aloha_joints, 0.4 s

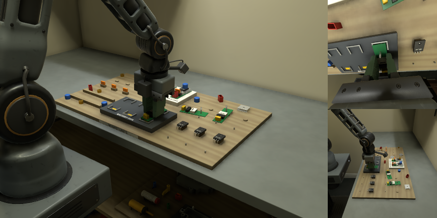R joints 13 11 129 8 39 -16, 397 -59 53, 4 8 -100, -4 -100 -8, 22. Torso joints 462. Base. Camera -215 -549 426, 72 54 -43, 59 -81 -2
[0.220, 0.190, 2.260, 0.142, 0.673, -0.286, 0.23, 0.462, 0.000, 0.000, 0.000]

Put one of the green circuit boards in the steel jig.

[0.222, 0.209, 2.244, 0.137, 0.703, -0.282, 0.00, 0.462, 0.000, 0.000, 0.000]
